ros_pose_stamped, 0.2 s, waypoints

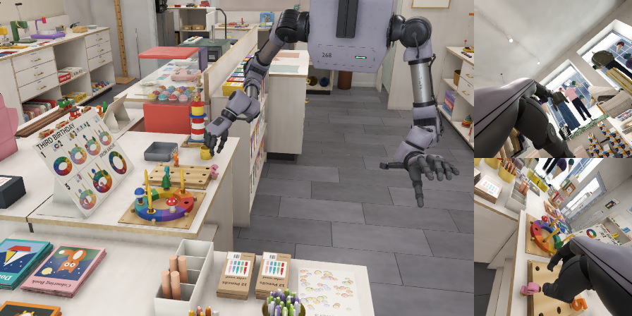R 291 -431 122, 5 -18 -98, 95 -31 10, 13, tips 15 27 124, 22 66 126, 5 43 74, -11 40 66, -27 38 59. L 602 333 269, 84 29 -45, -42 -16 -89, 96, tips 15 12 123, 26 -105 124, 5 -106 125, -16 -106 122, -40 -102 103. Base. Camera 1654 290 779, -83 -38 -41, -42 91 -1
right_pose: {position: {x: 0.2909, y: -0.4311, z: 0.1218}, orientation: {x: 0.809, y: 0.581, z: -0.033, w: 0.086}}
right_gripper: {position: 0.0133}
right_thumb: {thumb_x: 0.0147, thumb_y: 0.0265, thumb_z: 0.1244}
right_index: {index_x: 0.0222, index_y: 0.0661, index_z: 0.1260}
right_middle: {middle_x: 0.0050, middle_y: 0.0434, middle_z: 0.0741}
right_ring: {ring_x: -0.0113, ring_y: 0.0399, ring_z: 0.0659}
right_little: {little_x: -0.0271, little_y: 0.0377, little_z: 0.0592}
left_pose: {position: {x: 0.6016, y: 0.3333, z: 0.2693}, orientation: {x: -0.698, y: 0.488, z: -0.307, w: 0.425}}
left_gripper: {position: 0.0960}
left_thumb: {thumb_x: 0.0150, thumb_y: 0.0120, thumb_z: 0.1231}
left_index: {index_x: 0.0259, index_y: -0.1054, index_z: 0.1244}
left_middle: {middle_x: 0.0050, middle_y: -0.1062, middle_z: 0.1253}
left_ring: {ring_x: -0.0161, ring_y: -0.1063, ring_z: 0.1217}
left_little: {little_x: -0.0397, little_y: -0.1020, little_z: 0.1032}
base: {forward: 0.0000, left: 0.0000, turn_left: 0.000}

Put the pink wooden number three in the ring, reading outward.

right_pose: {position: {x: 0.2881, y: -0.4309, z: 0.1222}, orientation: {x: 0.803, y: 0.587, z: -0.039, w: 0.090}}
right_thumb: {thumb_x: 0.0149, thumb_y: 0.0273, thumb_z: 0.1244}
right_index: {index_x: 0.0225, index_y: 0.0662, index_z: 0.1260}
right_middle: {middle_x: 0.0050, middle_y: 0.0435, middle_z: 0.0736}
right_ring: {ring_x: -0.0113, ring_y: 0.0400, ring_z: 0.0659}
right_little: {little_x: -0.0273, little_y: 0.0376, little_z: 0.0593}
left_pose: {position: {x: 0.6017, y: 0.3333, z: 0.2694}, orientation: {x: -0.698, y: 0.488, z: -0.307, w: 0.425}}
base: {forward: -0.0001, left: 0.0000, turn_left: 0.000}
